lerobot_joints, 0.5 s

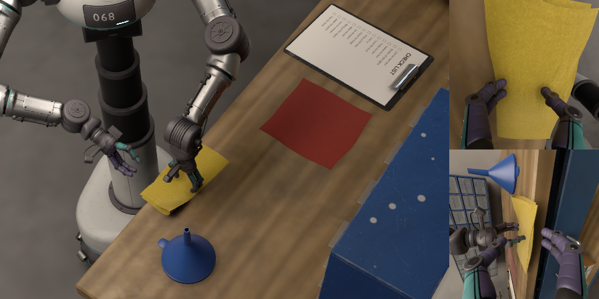R joints 61 37 79 107 -21 32 83, 377 2 938, 67 65 -36, -16 -34 -92, 42, tips 0 -27 96, 8 26 97, -8 26 96. L joints 87 18 67 63 -81 -67 84, 420 110 913, 0 0 -100, -77 -64 0, 41, tips 0 26 96, 8 -26 97, -8 -26 97. Torso joints 406. Camera 1336 5 2312, -57 12 -81, 19 98 1
{"right_j1.pos": 60.8, "right_j2.pos": 36.6, "right_j3.pos": 79.3, "right_j4.pos": 107.3, "right_j5.pos": -21.3, "right_j6.pos": 32.0, "right_j7.pos": 83.1, "right_grip.pos": 50, "right_thumb_x.pos": 0.0, "right_thumb_y.pos": -26.9, "right_thumb_z.pos": 95.7, "right_index_x.pos": 7.6, "right_index_y.pos": 26.1, "right_index_z.pos": 96.7, "right_middle_x.pos": -7.6, "right_middle_y.pos": 26.4, "right_middle_z.pos": 96.5, "left_j1.pos": 87.2, "left_j2.pos": 17.8, "left_j3.pos": 66.7, "left_j4.pos": 63.1, "left_j5.pos": -80.8, "left_j6.pos": -67.2, "left_j7.pos": 84.0, "left_grip.pos": 50, "left_thumb_x.pos": 0.0, "left_thumb_y.pos": 26.4, "left_thumb_z.pos": 96.3, "left_index_x.pos": 7.6, "left_index_y.pos": -26.2, "left_index_z.pos": 96.9, "left_middle_x.pos": -7.6, "left_middle_y.pos": -26.3, "left_middle_z.pos": 97.0, "t1.pos": 406.0}

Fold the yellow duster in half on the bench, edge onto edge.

{"right_j1.pos": 46.1, "right_j2.pos": 30.1, "right_j3.pos": 92.2, "right_j4.pos": 91.2, "right_j5.pos": -43.5, "right_j6.pos": 25.8, "right_j7.pos": 95.5, "right_grip.pos": 50, "right_thumb_x.pos": 0.0, "right_thumb_y.pos": -27.3, "right_thumb_z.pos": 95.7, "right_index_x.pos": 7.6, "right_index_y.pos": 26.5, "right_index_z.pos": 96.7, "right_middle_x.pos": -7.6, "right_middle_y.pos": 26.5, "right_middle_z.pos": 96.4, "left_j1.pos": 87.1, "left_j2.pos": 17.7, "left_j3.pos": 66.6, "left_j4.pos": 63.0, "left_j5.pos": -80.9, "left_j6.pos": -67.1, "left_j7.pos": 84.0, "left_grip.pos": 50, "left_thumb_x.pos": 0.0, "left_thumb_y.pos": 27.1, "left_thumb_z.pos": 96.6, "left_index_x.pos": 7.6, "left_index_y.pos": -25.9, "left_index_z.pos": 96.8, "left_middle_x.pos": -7.6, "left_middle_y.pos": -26.0, "left_middle_z.pos": 97.1, "t1.pos": 405.9}
